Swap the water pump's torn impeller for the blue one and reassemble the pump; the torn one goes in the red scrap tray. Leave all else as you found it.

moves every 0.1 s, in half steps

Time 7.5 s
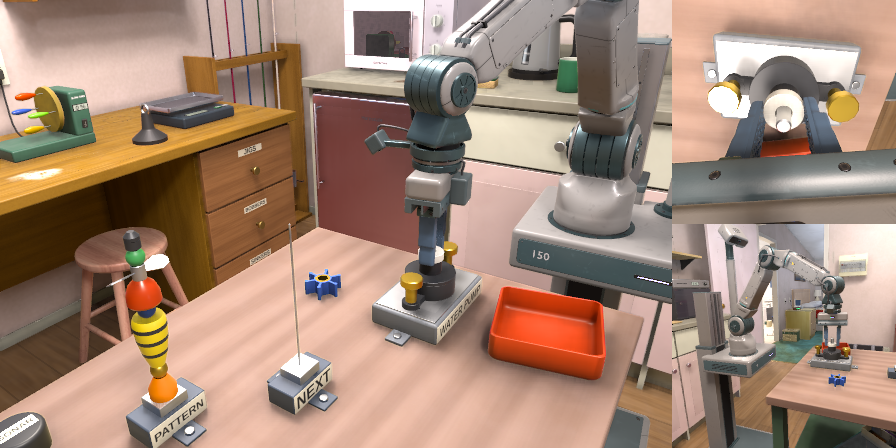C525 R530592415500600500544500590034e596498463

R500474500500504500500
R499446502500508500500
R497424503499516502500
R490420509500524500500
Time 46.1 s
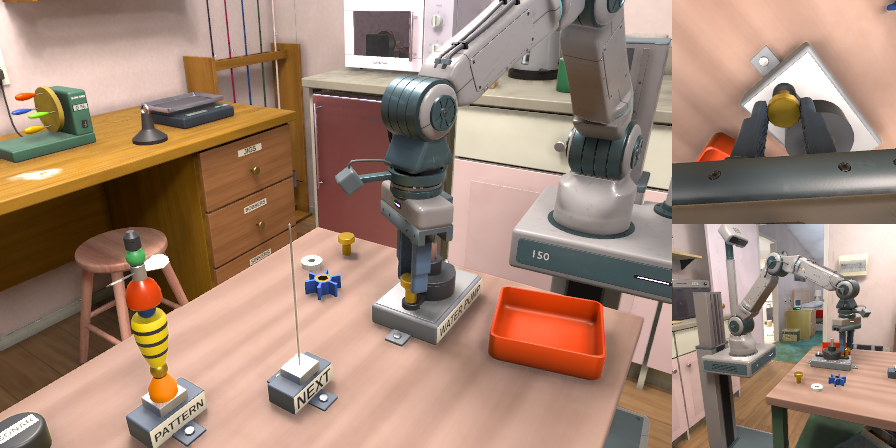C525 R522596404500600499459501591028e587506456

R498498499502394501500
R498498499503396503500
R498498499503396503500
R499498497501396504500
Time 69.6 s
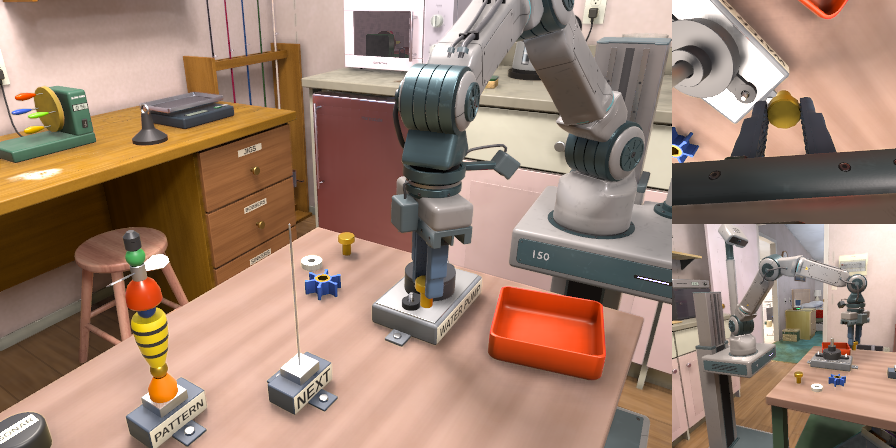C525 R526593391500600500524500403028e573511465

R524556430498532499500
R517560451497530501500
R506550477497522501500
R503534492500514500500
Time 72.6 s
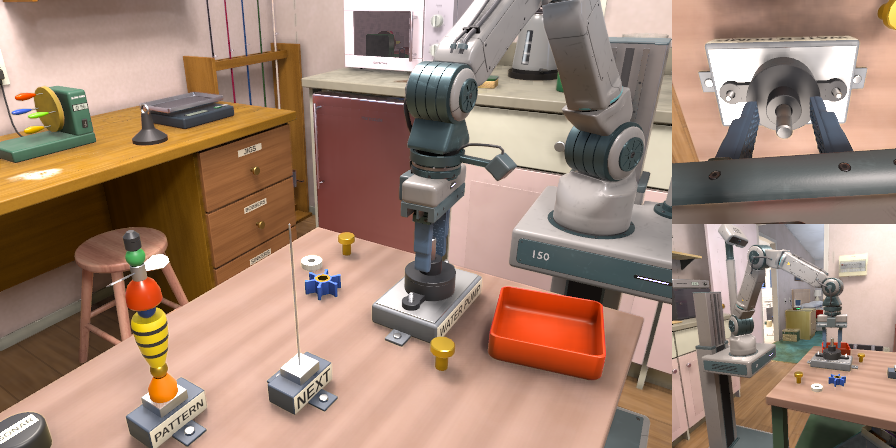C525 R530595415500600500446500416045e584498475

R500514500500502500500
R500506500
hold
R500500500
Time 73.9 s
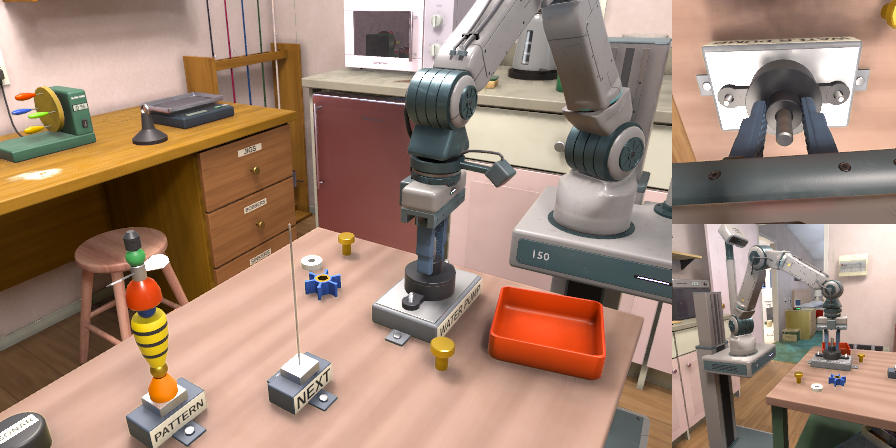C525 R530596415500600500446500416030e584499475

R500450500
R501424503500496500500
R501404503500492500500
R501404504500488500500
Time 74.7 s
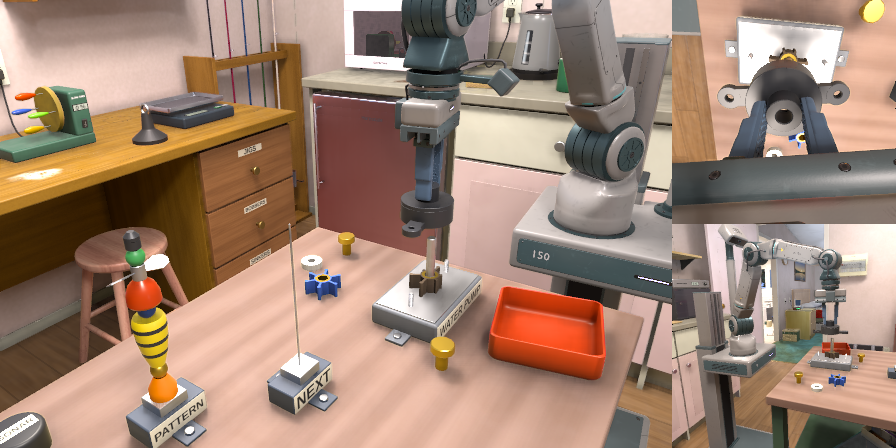C525 R528570418500600499457499410030e590494481

R457546564502486501500
R458564566502486501500
R460574562500486500500
R465582554500486500500
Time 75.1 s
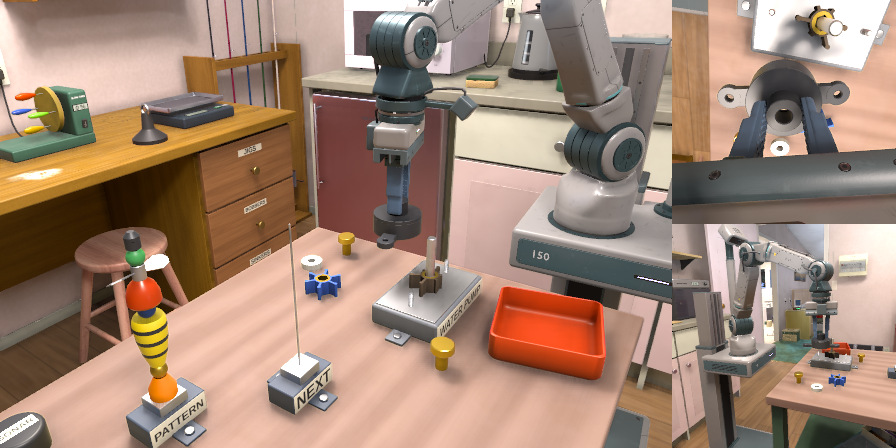C525 R519582433500600500467500406030e586495485

R471586543500486500500
R480580529500486500500
R487568519500488500500
R495550509502492501500
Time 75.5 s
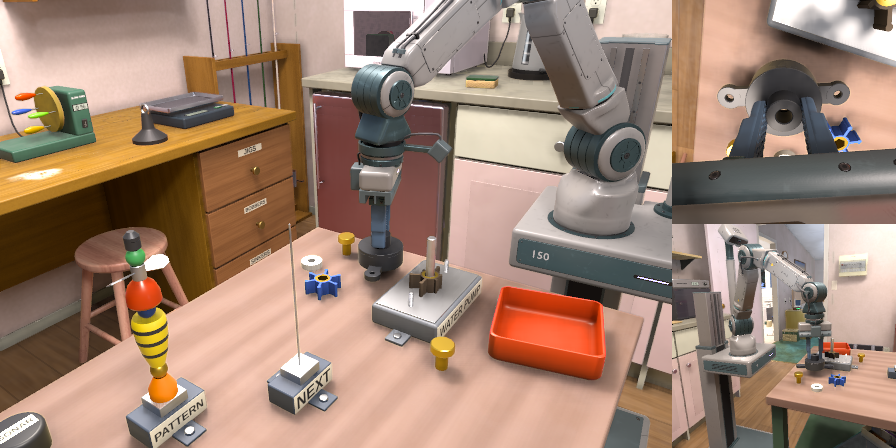C525 R514599440501600499477500403030e578499486

R497532503501496503500
R500520500500498500500
R500510500
R500504500
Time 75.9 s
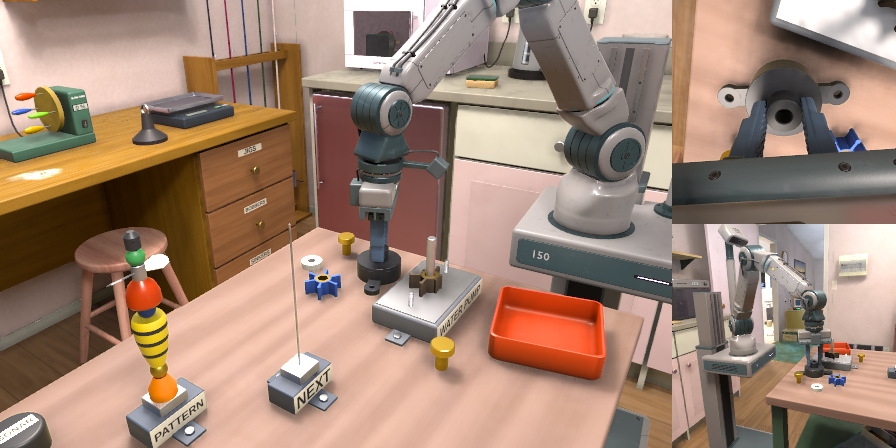C525 R514604441500600500479500402030e576500486

hold
hold
R500504500502500501511
hold
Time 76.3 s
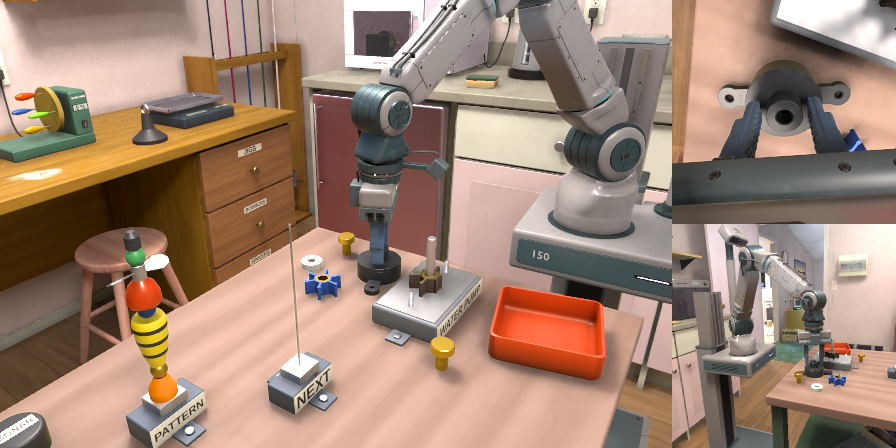C525 R514605441500600500479500402041e576500486

hold
R500498500500500500500
hold
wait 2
R503476499500508500500
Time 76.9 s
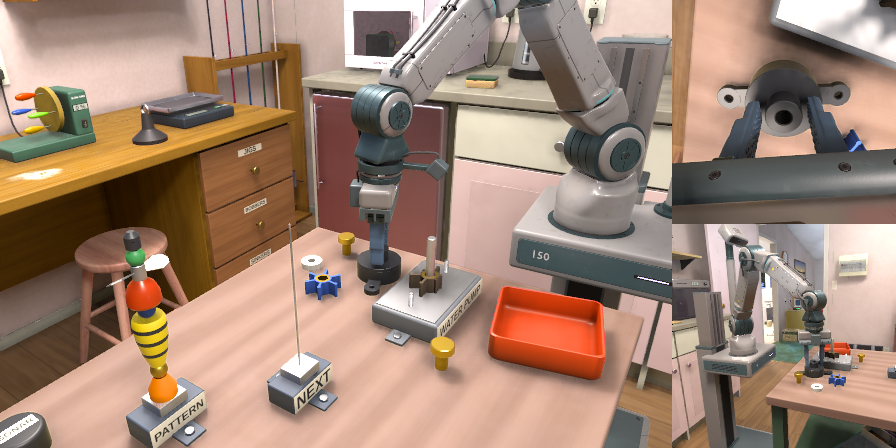C525 R514605441500600500479500402041e576501485

R507454492500516500500
R521438469500522500500
R535438446500524500528
R545442429500526500500
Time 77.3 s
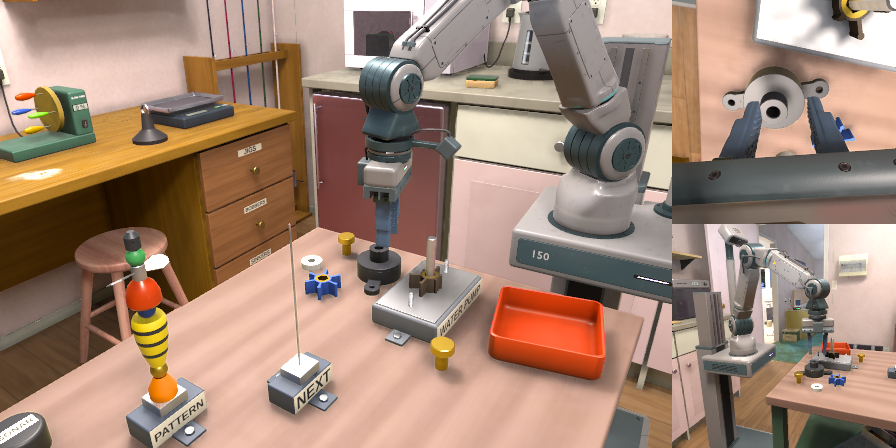C525 R518593435500600500465500406046e582497484

R552450423498528499500
R549460426498530499500
R543474435500528500500
R529494453500520500500
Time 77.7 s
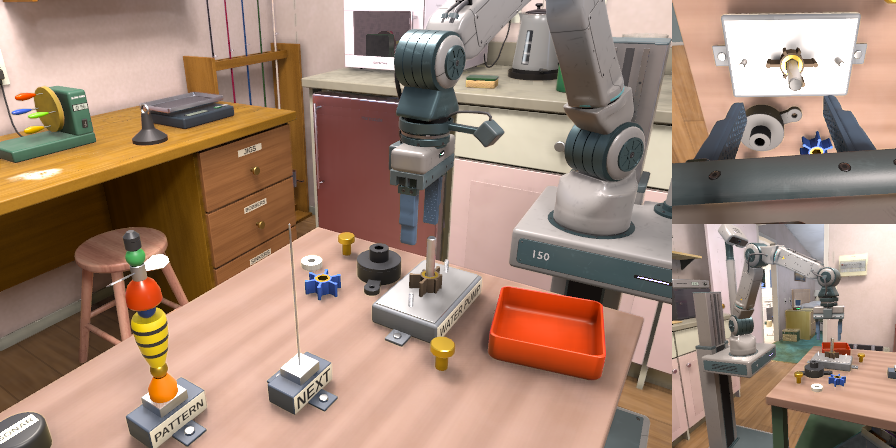C525 R528584419500600500446500416069e587496478

R518510472500510500500
R506514489
R501510496
R500506500
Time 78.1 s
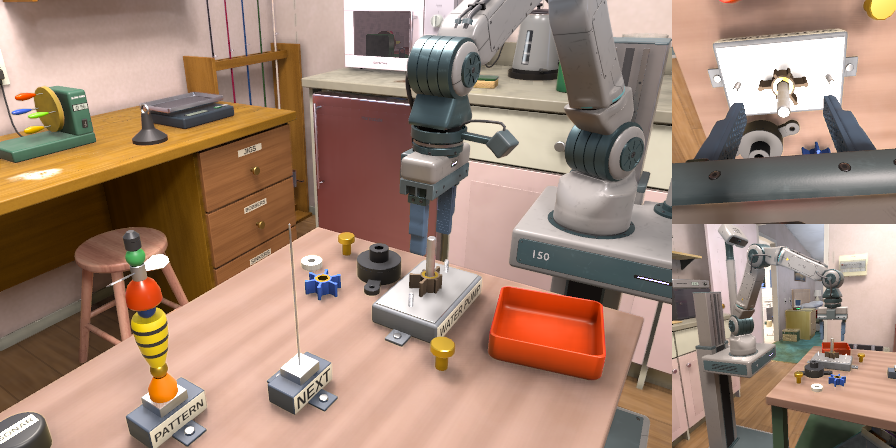C525 R530586415499600500442500418069e587497476

hold
hold
R500498500500502500500
hold
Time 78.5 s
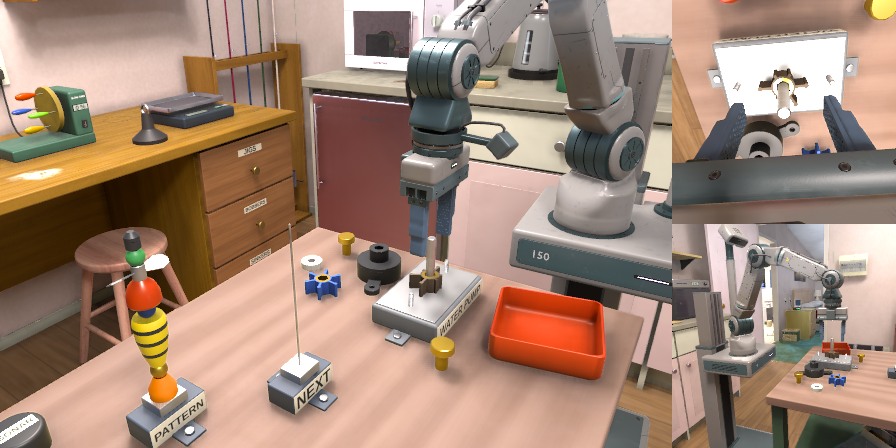C525 R530587415499600500442500419069e587497476

R500500500
R500504500
R500522500
R500542500
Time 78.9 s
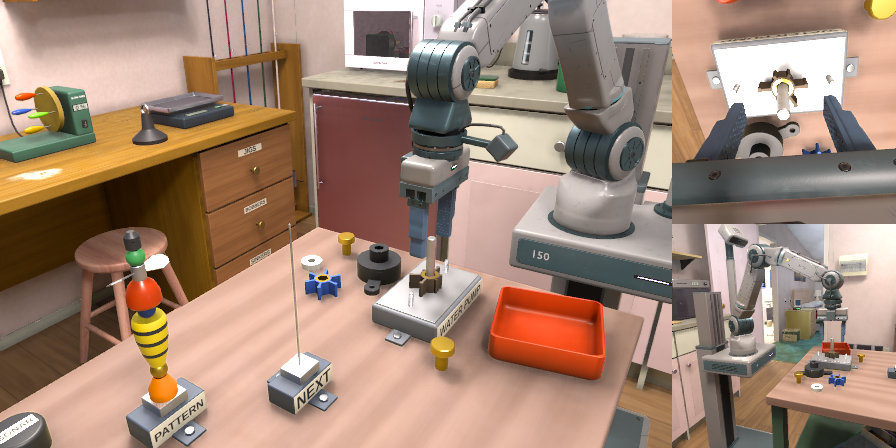C525 R530589415499600500441500419069e587497476

R500556500501500498500
R500560500
R500548500
R500532500
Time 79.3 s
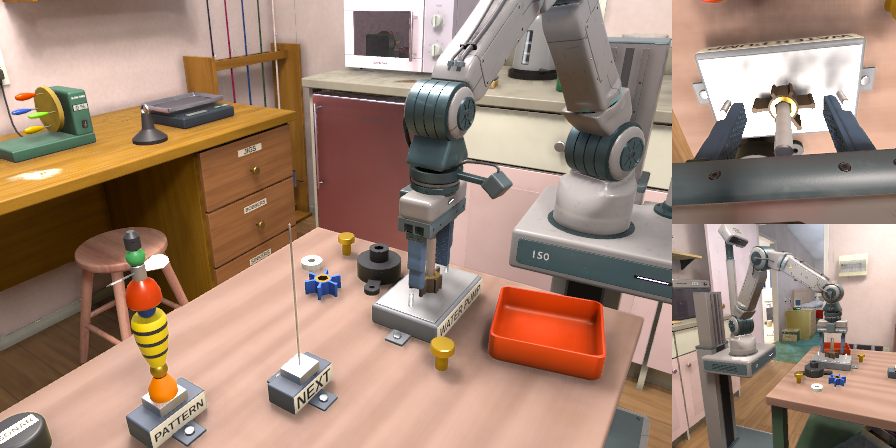C525 R530600415500600500441501419069e583500473

R502518501
R500510500
R500504500
hold
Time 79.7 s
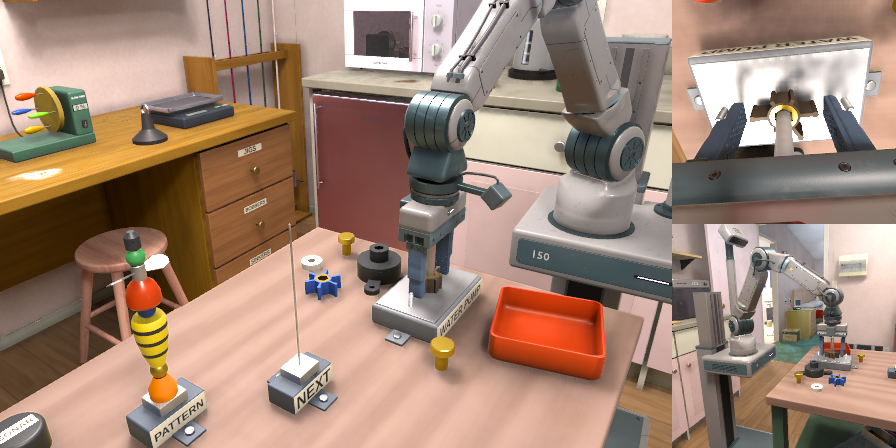C525 R530603415500600500441500419069e582501473

R500500500498500499460
R500500500498500499460
R500500500500500500460
R500500500500500500490
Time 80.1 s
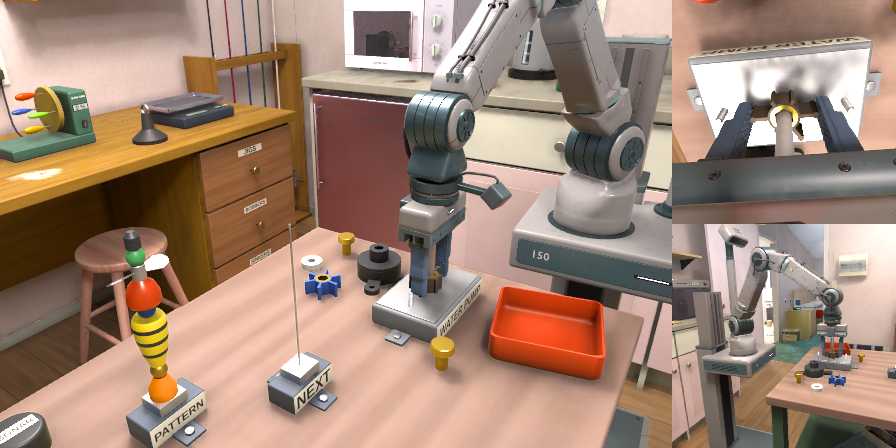C525 R530603415500600500441500419056e582501473

R500500500500500500490
R500500500500500500490
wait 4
R500476500
R500450500
R500416500499498502500
R502394501499496502500
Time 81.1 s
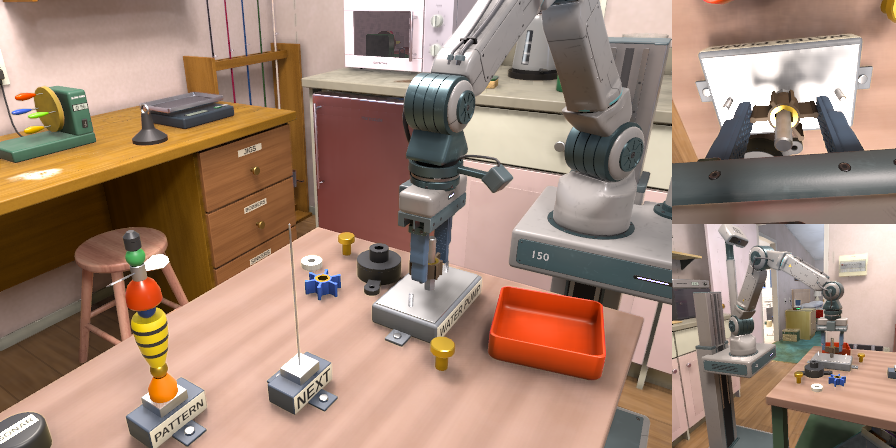C525 R530597415501600500442501419056e585498475

R502394501499494502500
R504398499500494500500
R520424490500494500500
R537464479500494500500
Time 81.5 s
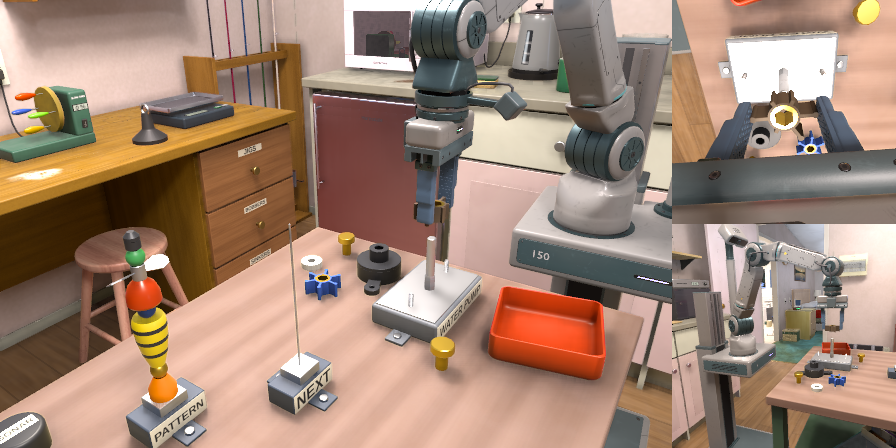C525 R532574414500600499446499416056e591494478

R555514464501494498500
R571538454501494498500
R578548451500492500500
R579550449500492500500
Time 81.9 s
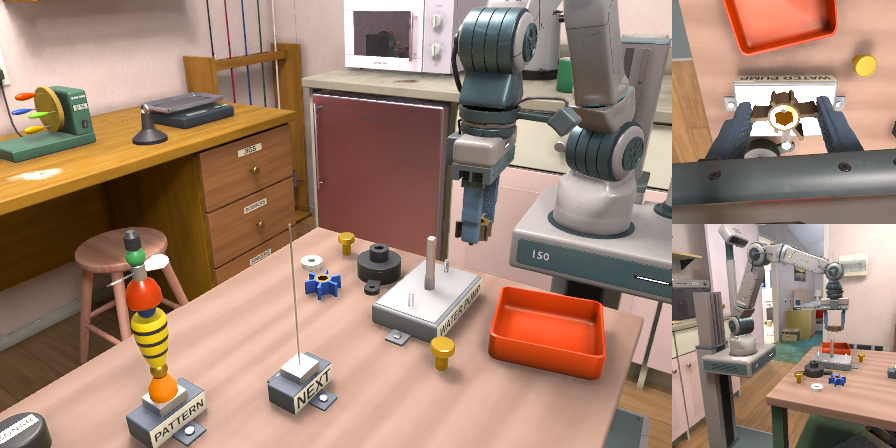C525 R545580405500600500450500413056e594494475

R576556452500494500500
R569562454500494500500
R557562462498494499500
R541556474498494499500
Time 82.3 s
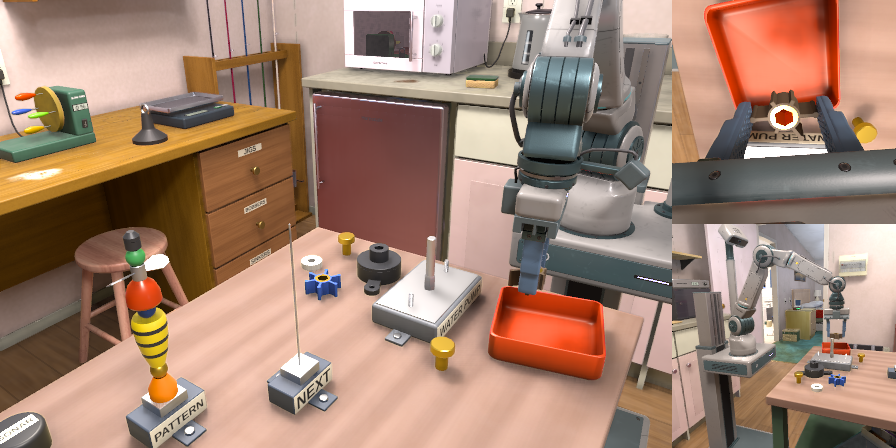C525 R560593395500600500454500411056e595496468

R523544487500494500500
R511530493
R503520497500498500500
R500512500
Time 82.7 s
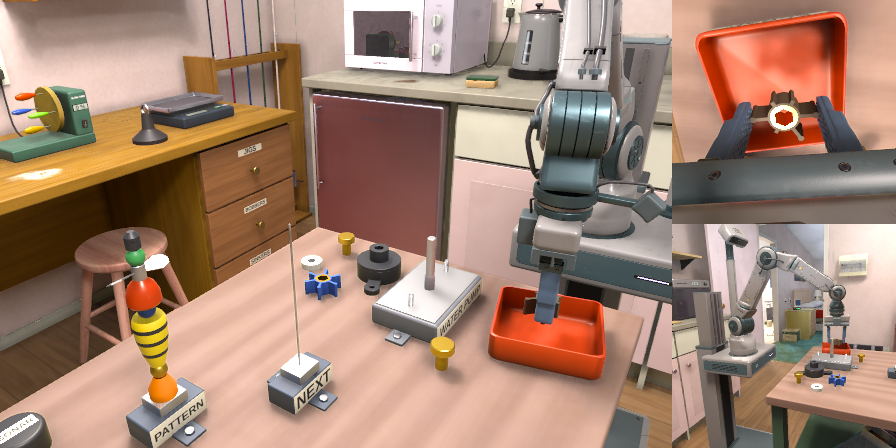C525 R563600393500600500457500410056e594498465

hold
hold
hold
hold
R500522500
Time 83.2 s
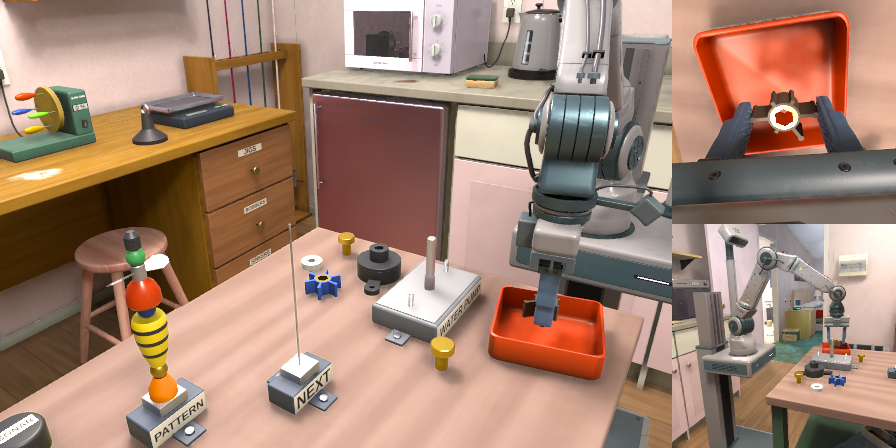C525 R563601393500600500457500410056e593498465

R500542500
R498544499
R500534500
R502522501
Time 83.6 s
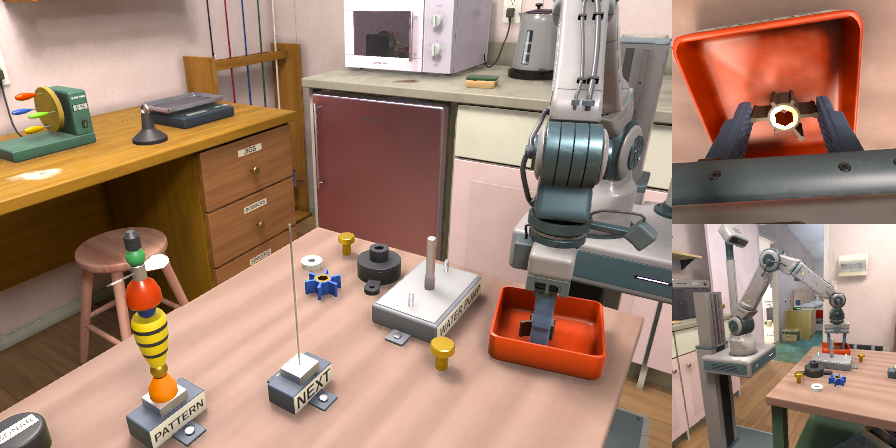C525 R563609393500600500457500410056e591501462

R500514500
hold
hold
R500504500500500500510
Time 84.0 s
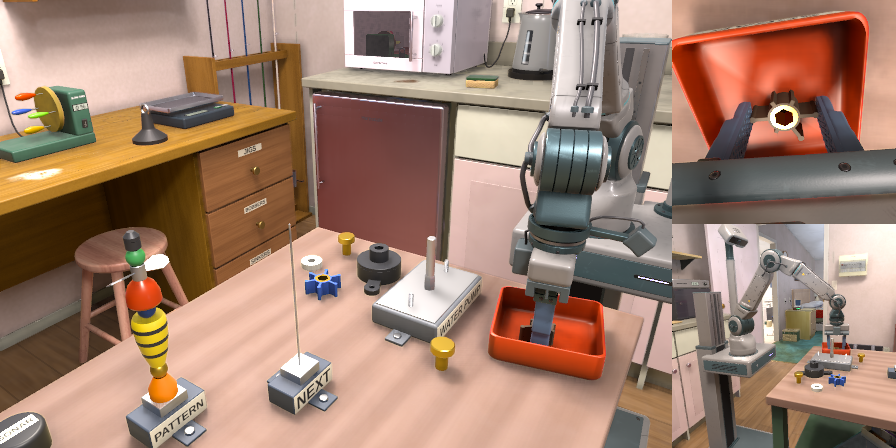C525 R563610394500600500457500410056e591501461

R500504500500500500509
hold
hold
hold
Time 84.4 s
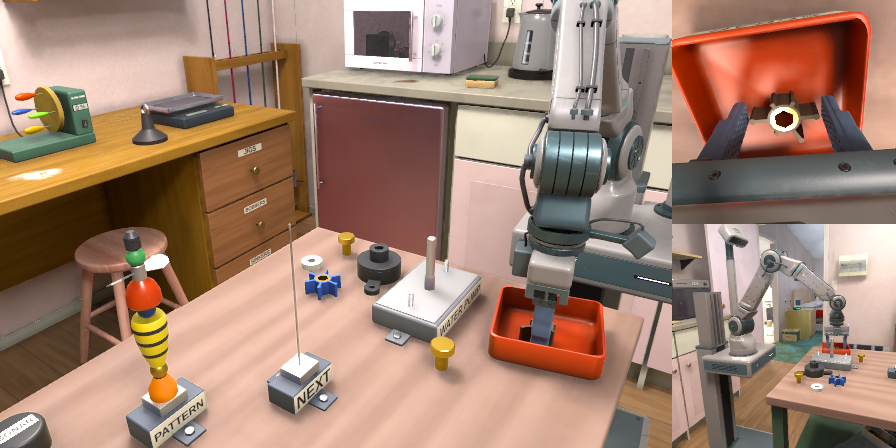C525 R563611394500600500457500410065e590501461

hold
R500476500
R497452501
R494434506500506500500
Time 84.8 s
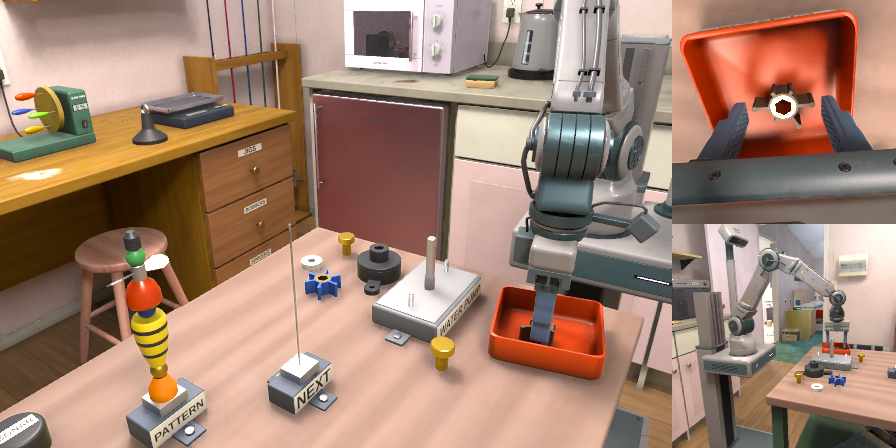C525 R563604394500600500456500410065e592500463

R484430509500512500508
R470434515500518500500
R456440523500520500500
R439448530500520500500
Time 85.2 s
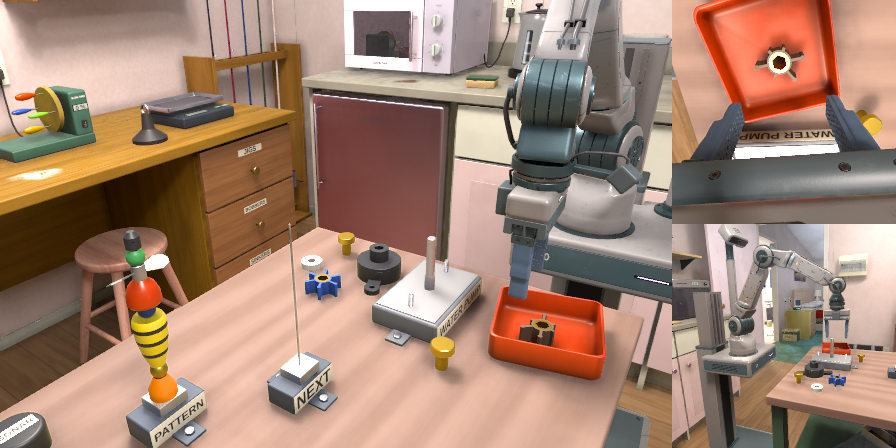C525 R556590397500600500445500416073e594496469

R424454537500520500500
R412466542500522500500
R407474544500522500500
R404482546500520500500
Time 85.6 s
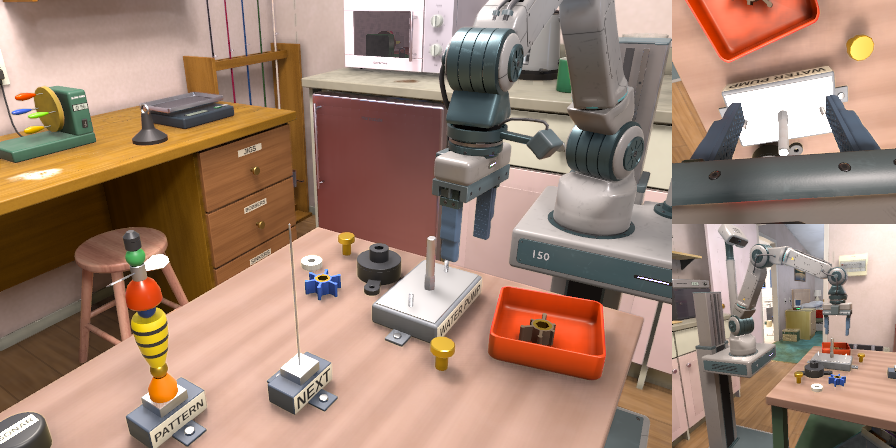C525 R537583407500600500433500426073e591496472

R404488546500520500500
R404494547500522500500
R404498547500522500500
R406506546500520500500
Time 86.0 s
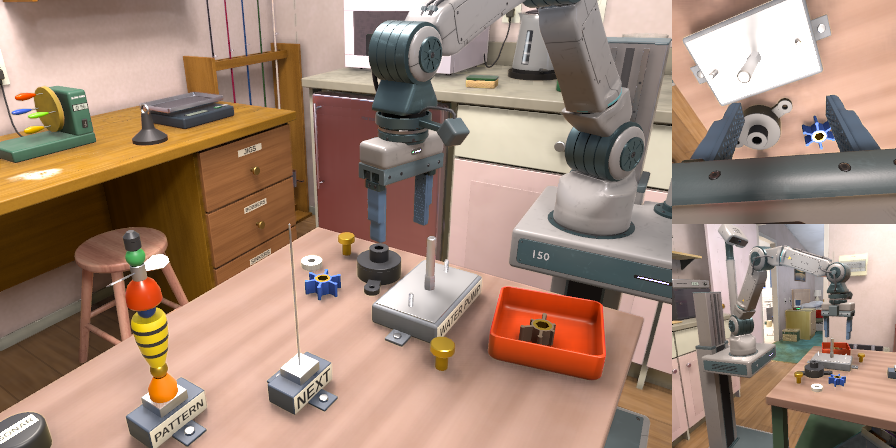C525 R516582417500600500422500438073e582500474

R409514543500520500500
R417524539500520500500
R427532534500520500500
R437542529500522500500
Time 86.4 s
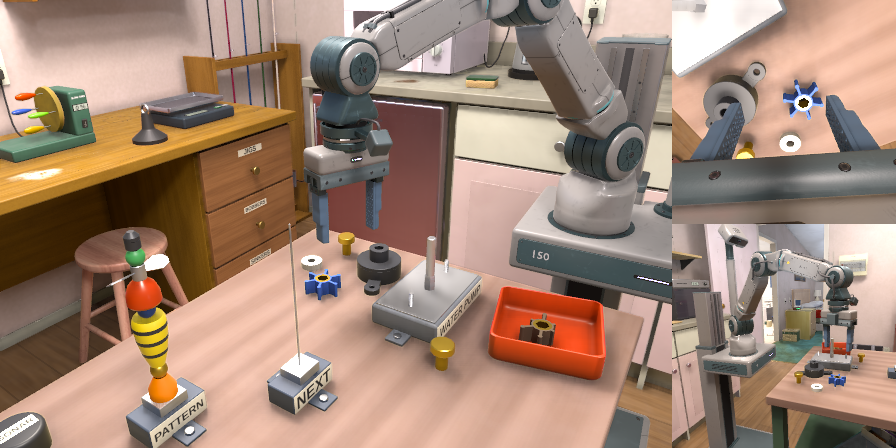C525 R501587424501600500414500448073e572507474

R447552524499522502500
R463562517499520502500
R475562511500520500500
R487550506500518500500
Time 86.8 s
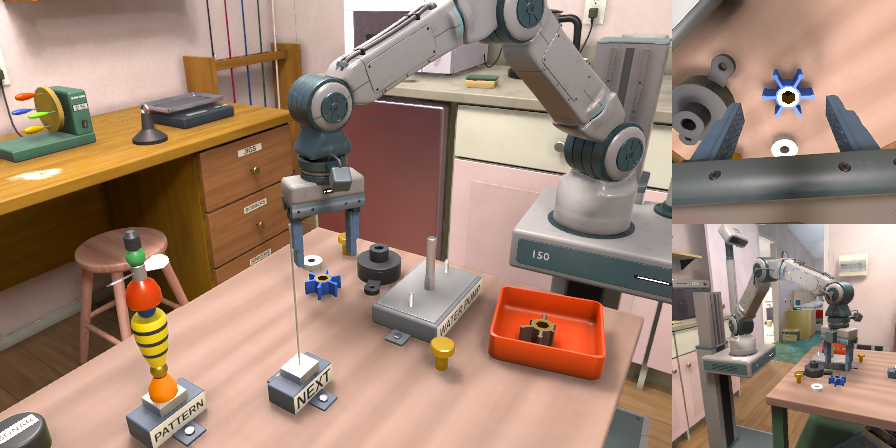C525 R492601429501600500407501464073e565514472

R493536502500514500500
R500520500500508500500
R500512500
R500506500
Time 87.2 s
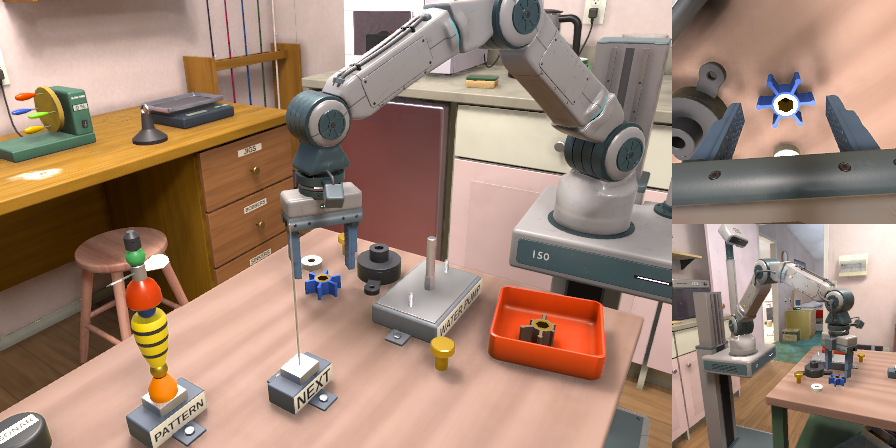C525 R492605429501600499405500469073e564516472

hold
hold
hold
R499508502501500503500
R496518505
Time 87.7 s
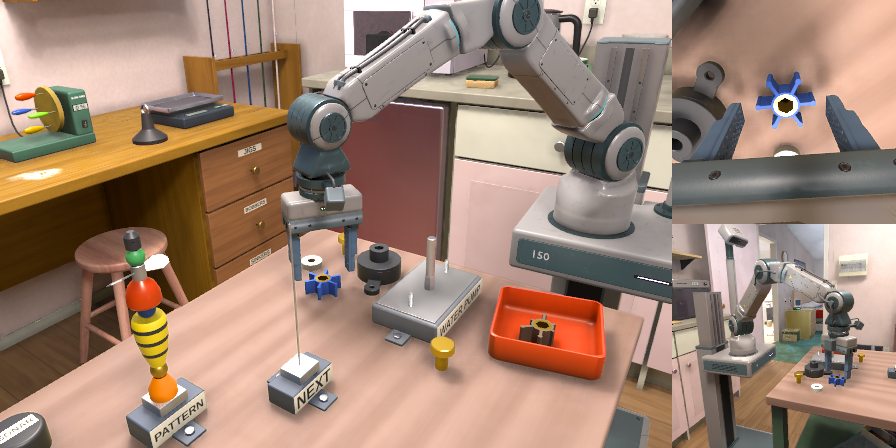C525 R492606429500600500405500469073e563516471

R497524503
R497526501
R500522500
R500514500
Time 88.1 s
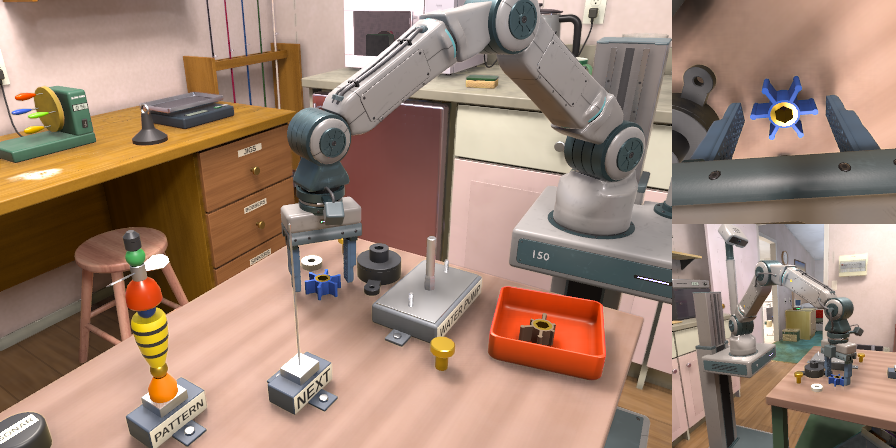C525 R491611429500600500405500469073e562517471

R500506500
R500502500
R500500500500502500460
R500500500500502500460
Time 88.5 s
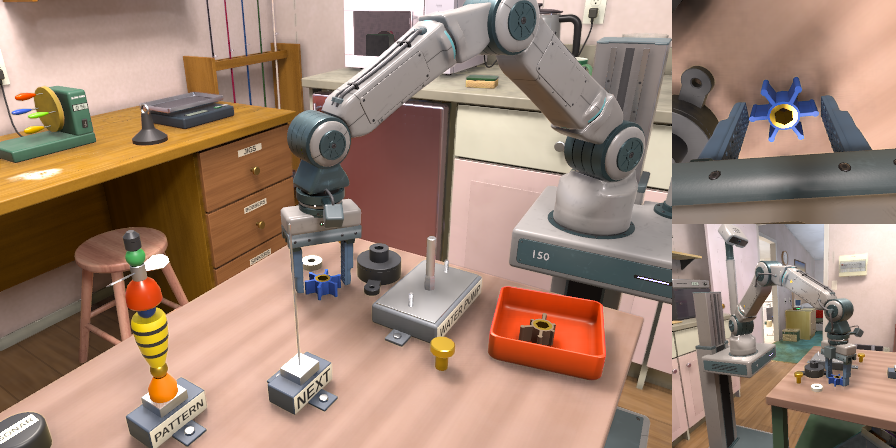C525 R491611429500600500405500469057e562518471

R500500500500500500460
R500500500500500500490
R500500500500500500490
R500500500500500500490
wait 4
R504478499500502500500
R512456496500506500500
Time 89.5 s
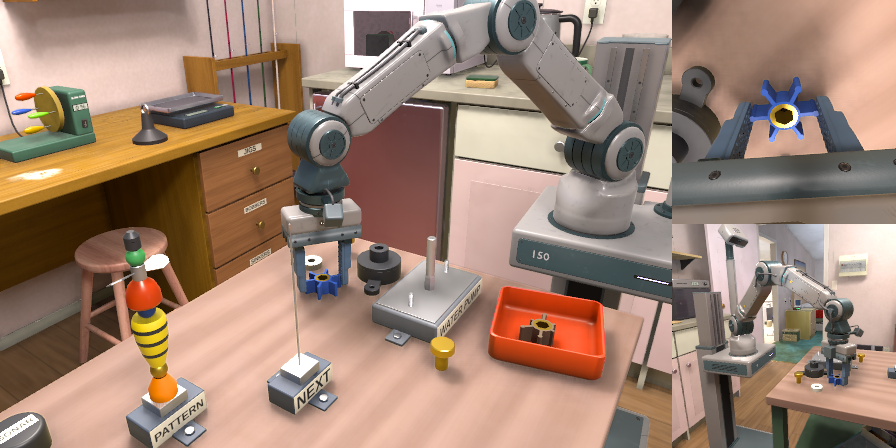C525 R491611429500600500405500469056e563517471

R529434491500512500500
R545424486500516500500
R560424480500518500500
R571430478500518500500
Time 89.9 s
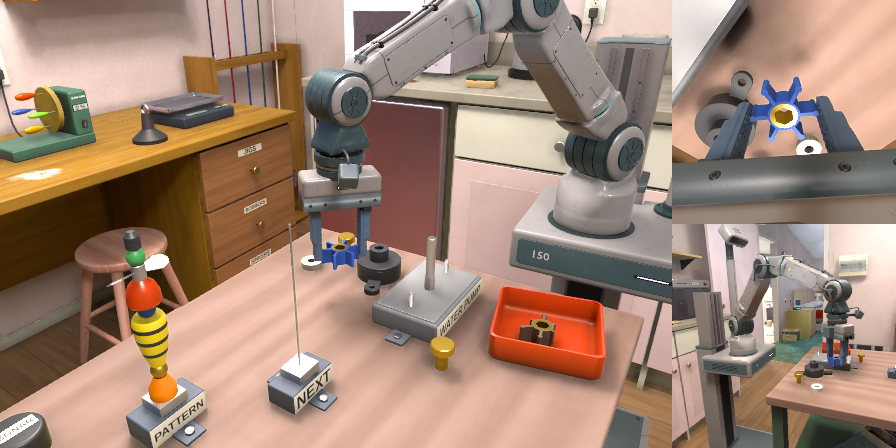C525 R500595426499600500402499480056e572508471

R576436475500518500500
R579442472500518500500
R582446471501518498500
R582454471501518498500
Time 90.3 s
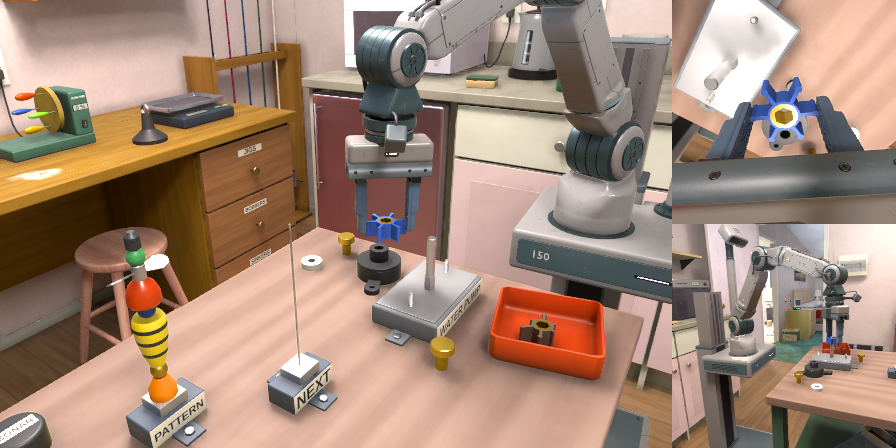C525 R514584421499600500400499492056e585499472

R574470475498518499500
R561490481498518499500
R538506488501516498500
R517516493501512498500
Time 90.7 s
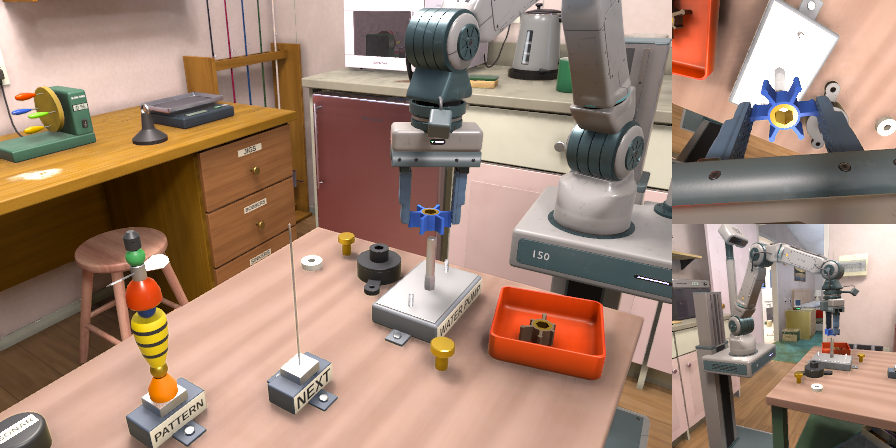C525 R529579416499600500400499505056e593495473

R505518498500508500500
R501512498
hold
hold
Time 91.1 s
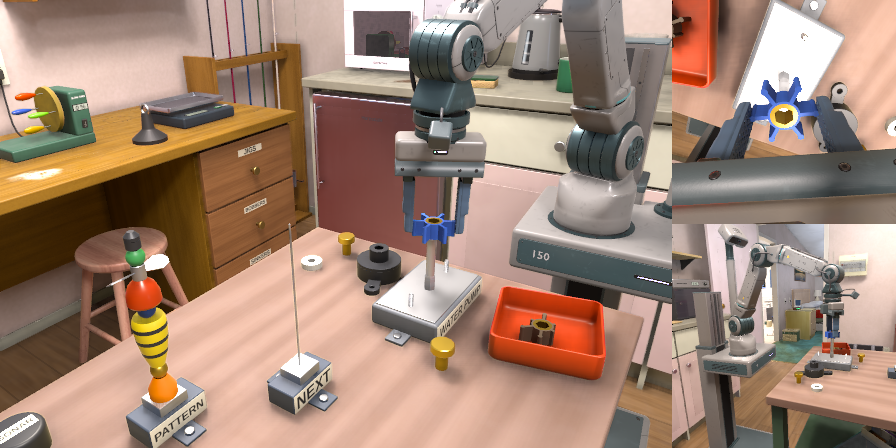C525 R530582415499600500401499510056e593495472

hold
hold
hold
R501504503
R501510503499498497500
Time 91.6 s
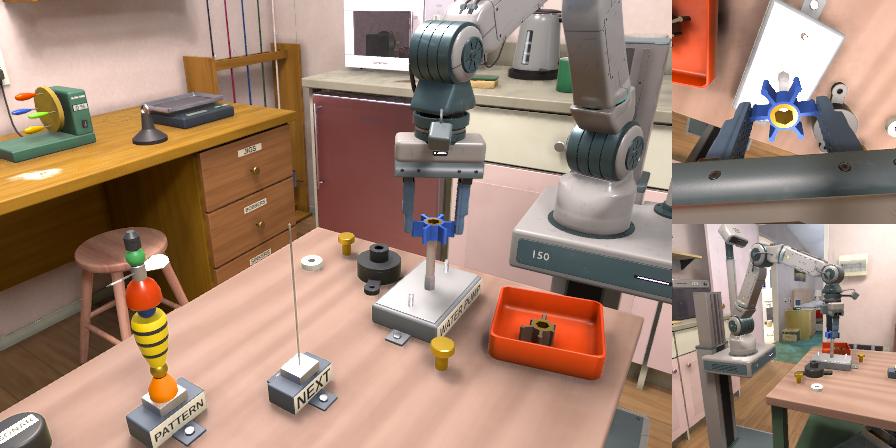C525 R530582415499600500401499510056e593495472

R499518502
R500526500
R503526499
R502520501
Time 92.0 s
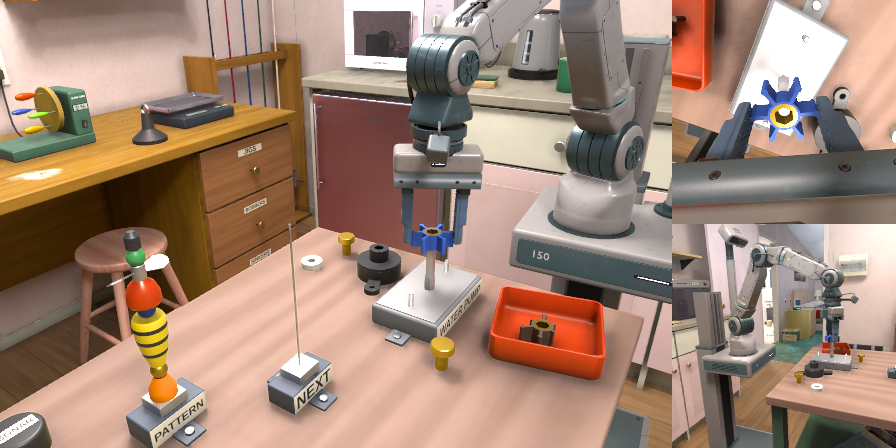C525 R530586415500600500400500510056e592496472

hold
R502508501
hold
hold
R502528501
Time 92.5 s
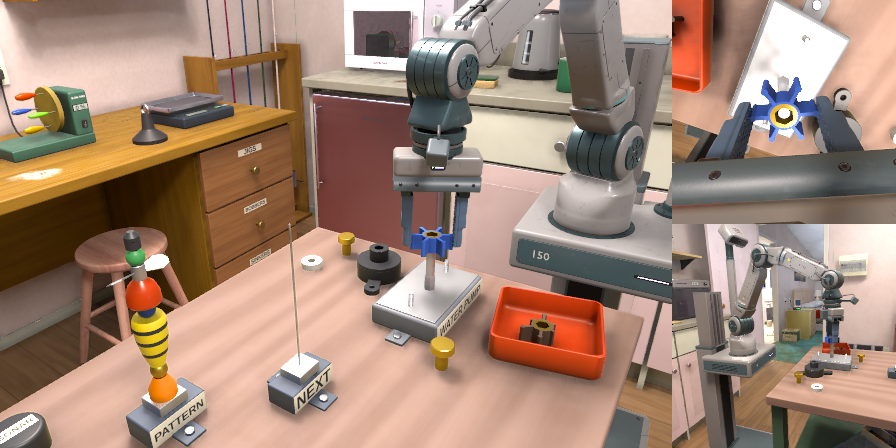C525 R530587415500600499400500509056e591496472

R502552501
R503570499
R503572499
R503560499
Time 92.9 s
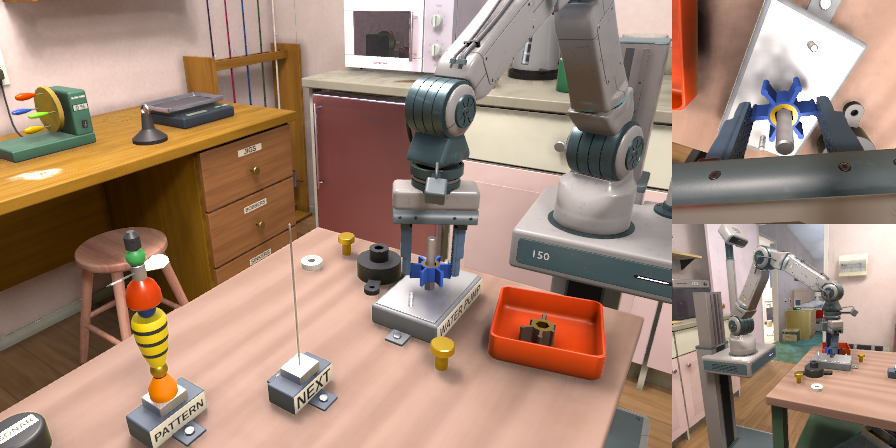C525 R530600416500600500400500510056e588499469

R503546499
R503532499
R502522501
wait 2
R502514501
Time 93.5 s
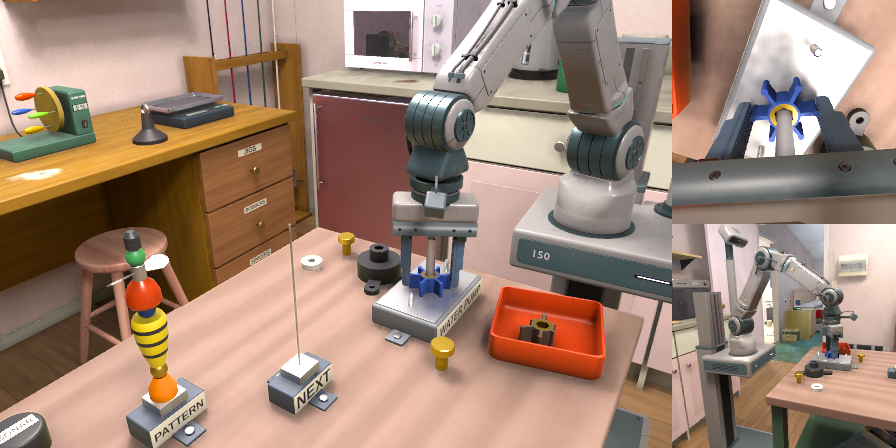C525 R530603416500600500400500510056e587500468

R502506501500500500512
R502504501
hold
hold
hold
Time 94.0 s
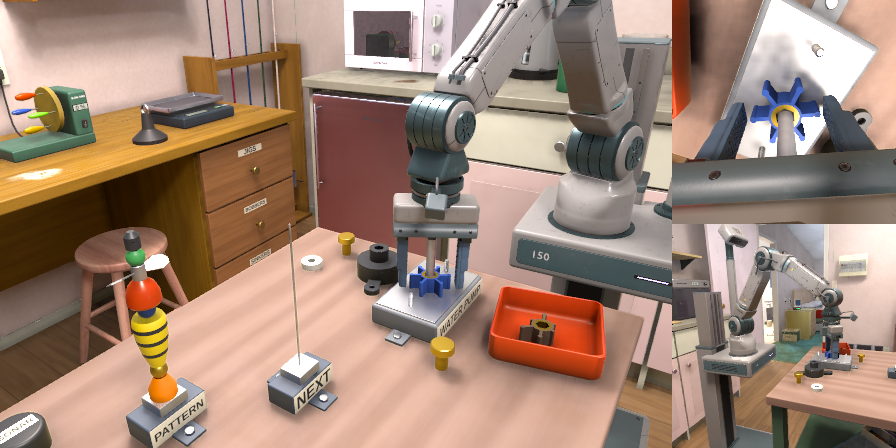C525 R530603416500600500400500510068e587500468

hold
R499474502500498500500
R496450507500496500500
R483442526500494500500
